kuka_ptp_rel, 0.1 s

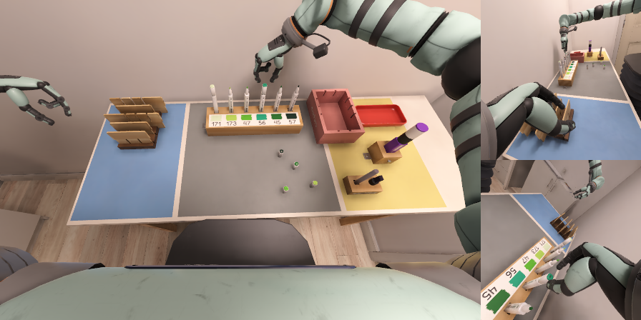R joints 88 46 -74 74 -81 73 106, 560 -72 184, 2 -1 -100, -2 100 -1, 14, tips 13 21 105, 13 58 105, 6 36 59. L joints 98 94 -120 75 -42 94 87, 408 438 205, -44 -36 -82, -64 77 1, 15, tips 13 -20 104, 13 -59 105, 6 -36 62. Torso joints 248. Base. Head 0 57. Camera 123 2 552, 43 0 -90, 0 -100 0

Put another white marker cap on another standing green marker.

R: PTP_REL {A1 0.14, A2 0.02, A3 0.02, A4 -0.07, A5 0.03, A6 0.16, A7 -0.03}
R: GRIP(14.1)
R: SET_middle({middle_x 0.0, middle_y -0.1, middle_z 1.5})
L: GRIP(15.6)
